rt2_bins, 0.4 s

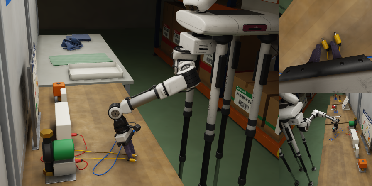R 616 349 15, -31 18 -93, 49 87 0, 32. Base. Camera 947 1643 848, -25 -90 -37, -97 25 4

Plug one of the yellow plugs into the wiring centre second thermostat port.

0 128 128 128 128 128 128 255 128 128 128
